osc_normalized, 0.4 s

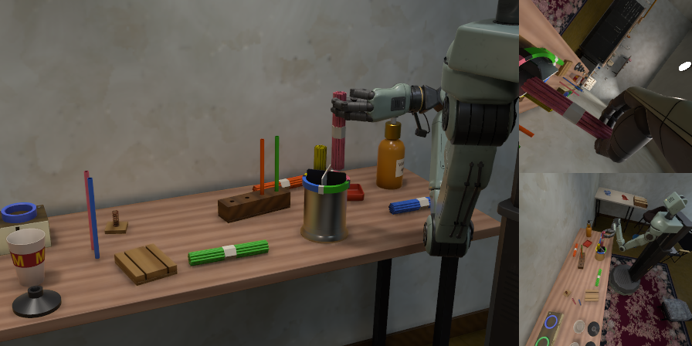R 531 -88 354, 94 34 0, -34 94 1, 28, tips 19 32 148, 31 79 150, 9 80 150, -13 45 71. Camera -665 1116 814, 73 -58 -36, -62 -79 0

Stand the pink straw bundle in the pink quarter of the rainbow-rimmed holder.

[0.001, -0.001, -0.401, 0.006, -0.010, 0.000, 0.77, 0.000, 0.000, 0.000, 0.000, 0.000, 0.000, 0.000, 0.000, 0.000, 0.000, 0.000, 0.000]
